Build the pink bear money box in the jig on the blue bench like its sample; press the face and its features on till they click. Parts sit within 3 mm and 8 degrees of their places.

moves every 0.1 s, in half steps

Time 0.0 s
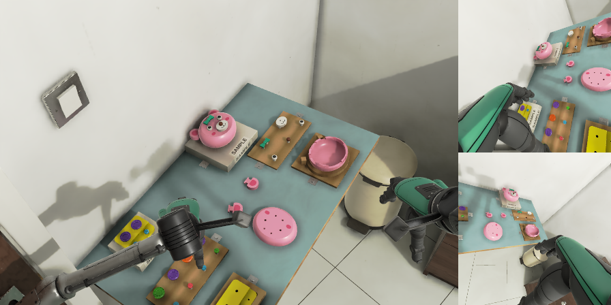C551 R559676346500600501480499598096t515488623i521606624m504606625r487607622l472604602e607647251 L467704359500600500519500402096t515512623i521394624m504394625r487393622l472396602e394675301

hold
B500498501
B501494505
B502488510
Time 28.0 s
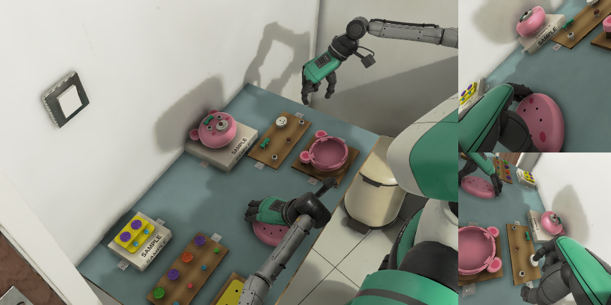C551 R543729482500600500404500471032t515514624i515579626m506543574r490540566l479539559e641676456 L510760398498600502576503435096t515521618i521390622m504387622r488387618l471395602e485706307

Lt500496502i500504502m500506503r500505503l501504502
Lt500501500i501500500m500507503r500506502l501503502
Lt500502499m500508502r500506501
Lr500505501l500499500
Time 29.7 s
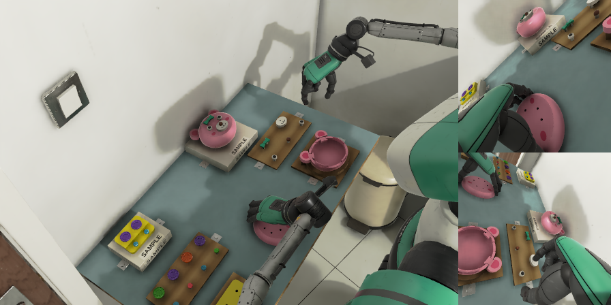C551 R543729482500600500404500471032t515514624i515579626m506543574r490540566l479539559e641676456 L510759398498600502575503434096t516516620i521392623m504391624r487396621l473399604e485706307

L509456511500510500500
L526448533500526500500
L549456562500550500500
L565464582500568500500e504474555
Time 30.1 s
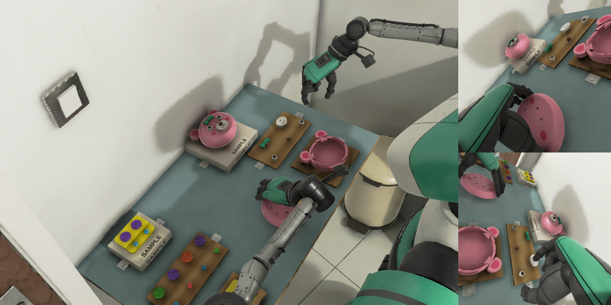C551 R543729482500600500404500471032t515514624i515579626m506543574r490540566l479539559e641676456 L517749408498600502555503417096t516516621i521392623m504391624r487396621l473399604e484701313

L570468591500574500500t497493501i500510503r501503501e507472561
L572472593500576498500e515474566
L574476593500576498500e522478571
L574482593502574498500e532482576
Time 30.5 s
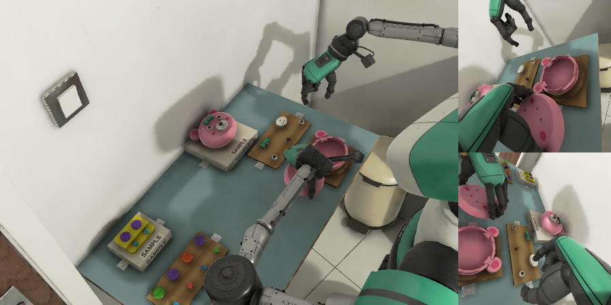C551 R543729482500600500404500471032t515514624i515579626m506543574r490540566l479539559e641676456 L533744427500600501502501400096t515516620i521392623m504391624r488396622l473399604e487696327

L574488593502574498500r500504501
L572492591502572498500
L567494586502566498500
L553502568502552498500
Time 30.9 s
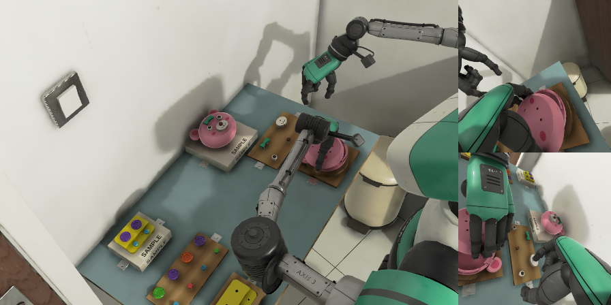C551 R543729482500600500404500471032t515514624i515579626m506543574r490540566l479539559e641676456 L547743444501600501458501409096t515516620i521392623m504391624r487397622l473399604e499694346

L533512542502534500500
L516514520502518500500
L505508507
hold
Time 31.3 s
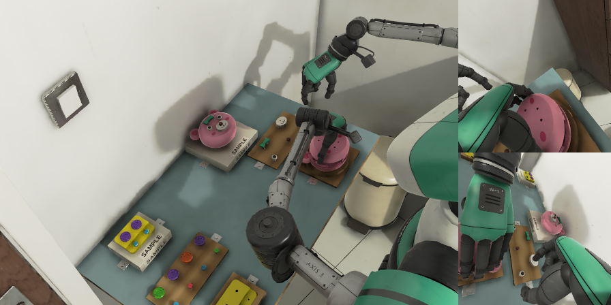C551 R543729482500600500404500471032t515514624i515579626m506543574r490540566l479539559e641676456 L551745450501600502443502418096t515517620i521392623m504391624r487396622l473399604e506696352

L500500498502500500500
Lt498493502i499510503m501507502r501504501
hold
L500504500
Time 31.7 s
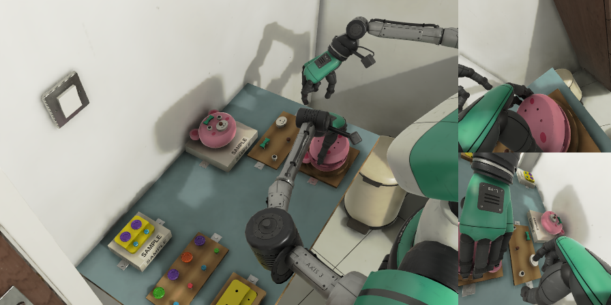C551 R543729482500600500404500471032t515514624i515579626m506543574r490540566l479539559e641676456 L551745450501600502443503418096t515519620i521392623m504391624r487397622l473399604e505696351

L500510498502498502500
L500514498504498504500
L500512498
L500510500
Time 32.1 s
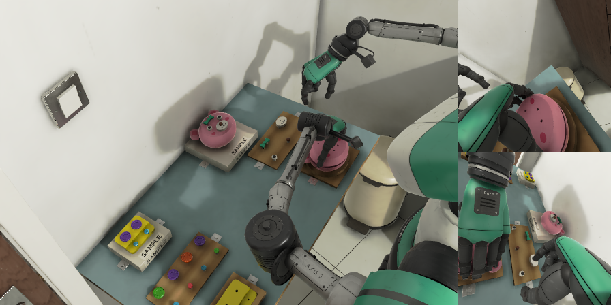C551 R543729482500600500404500471032t515514624i515579626m506543574r490540566l479539559e641676456 L551748450499600504444503417096t515519620i521392623m504391624r487397622l473399604e505697351

L500508500
L500506500
hold
hold
